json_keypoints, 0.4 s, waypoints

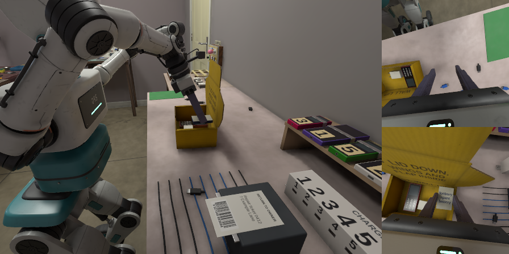R 504 10 114, 40 1 -91, 3 -100 0, 48. L 437 348 138, 0 0 -100, 1 100 0, 65. Camera 405 -637 405, 8 89 -46, 100 -10 -1
{"right": {"points": [455.6, 9.2, 223.4, 503.1, 44.2, 113.5, 505.1, -23.9, 113.8]}, "left": {"points": [437.7, 347.8, 258.5, 438.0, 390.9, 138.6, 437.0, 305.6, 138.3]}}

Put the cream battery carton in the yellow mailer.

{"right": {"points": [461.8, 38.0, 223.7, 511.4, 69.9, 114.2, 510.8, 4.3, 114.4]}, "left": {"points": [437.5, 347.9, 258.8, 437.9, 390.8, 138.9, 436.8, 305.4, 138.7]}}
